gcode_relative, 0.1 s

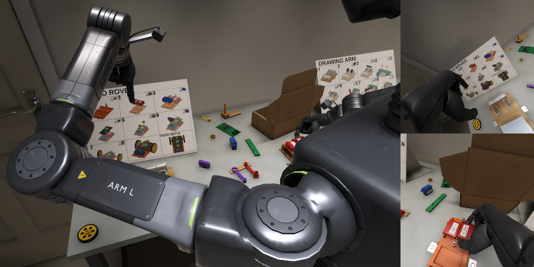R 378 -357 60, 6 46 -89, 96 -26 -7, 23, tips 16 19 124, 15 69 125, 6 45 63, -10 43 56, -22 42 51. L 567 210 361, 0 2 -100, -96 27 0, 37, tips 15 -11 124, 15 -83 125, 6 -43 74, -10 -40 66, -21 -39 59. Base. Camera -94 386 667, 70 -42 -57, -54 -84 -4

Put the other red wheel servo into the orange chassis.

T1 G91 G1 X-0.2 Y-0.8 Z-1.2 A1.2 B-1.9 C-0.1 S8.1
T2 G91 G1 X0.0 Y0.0 Z0.0 A0.0 B0.0 C0.0 S37.5
